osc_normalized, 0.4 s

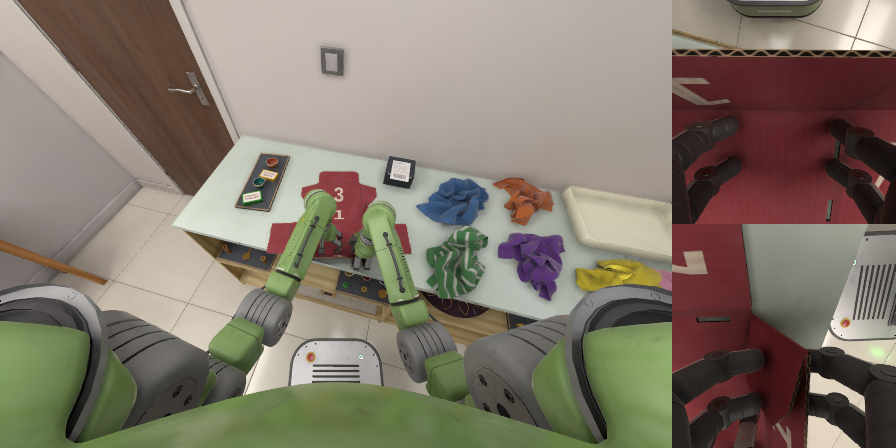R 423 -76 36, 0 14 -99, -100 2 0, 15, tips 18 -21 131, 18 10 131, -18 16 130, -18 -25 131. L 481 44 16, 1 -1 -100, 2 100 -1, 70, tips 18 43 145, 18 -43 145, -18 -43 145, -18 43 145. Base. Head 0 57. Camera 99 0 763, 54 0 -84, 0 -100 0

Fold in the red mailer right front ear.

[0.043, -0.065, 0.116, 0.000, 0.000, 0.000, 0.51, 0.000, 0.000, 0.000, 0.000, -0.006, 0.001, 0.000, 0.000, 0.000, 0.000, 0.000, 0.000, 0.000, 0.000, 0.000, 0.000, 0.000, 0.000, -0.12, 0.000, 0.000, 0.000, 0.000, 0.000, 0.000, 0.000, 0.000, 0.000, 0.000, -0.008, -0.003, 0.000, 0.000, 0.000, 0.000, 0.000]
